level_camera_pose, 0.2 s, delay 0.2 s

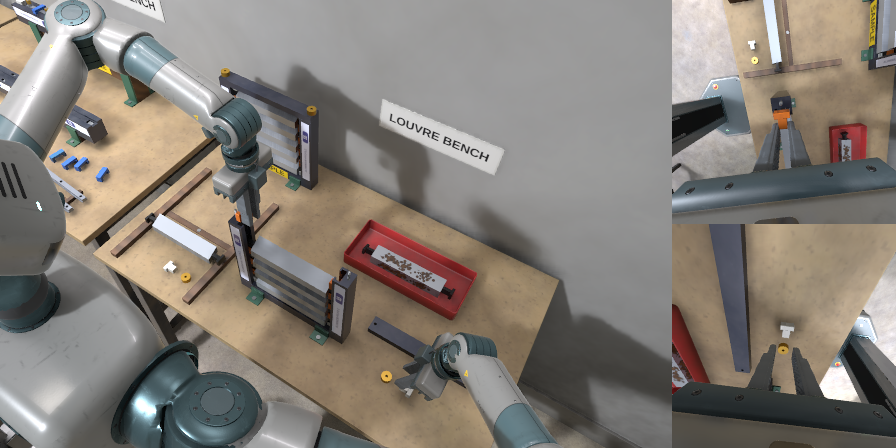R 193 1075 415, -31 93 20, -53 0 -85, 30. L -156 838 676, 0 100 0, 53 0 85, 15. Base. Camera 1902, 3 79 62, 100 -3 0
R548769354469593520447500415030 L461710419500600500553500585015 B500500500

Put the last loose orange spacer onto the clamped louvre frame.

R548771354 L461711419500600500552500585000
